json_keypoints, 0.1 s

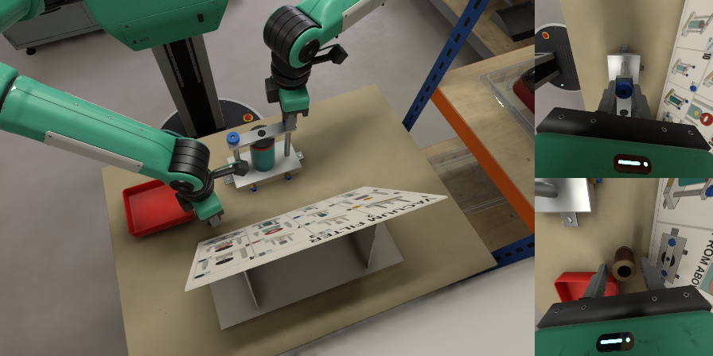R 581 -52 54, 0 0 -100, 98 18 0, 52. L 493 170 176, 0 0 -100, 99 -17 0, 25. Base. Camera 888 -3 745, -44 13 -89, 34 94 -3
{"right": {"points": [580.9, -52.1, 174.1, 545.5, -58.8, 54.0, 616.7, -45.9, 54.1]}, "left": {"points": [493.0, 169.9, 296.3, 515.4, 166.0, 176.3, 470.6, 173.7, 176.3]}, "base": [0.0, 0.0, 0.000]}

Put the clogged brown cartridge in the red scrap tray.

{"right": {"points": [581.4, -51.8, 173.6, 545.9, -58.5, 53.6, 617.2, -45.6, 53.6]}, "left": {"points": [493.7, 170.8, 295.5, 502.8, 164.4, 175.6, 486.6, 177.1, 175.5]}, "base": [-0.1, 0.0, 0.000]}
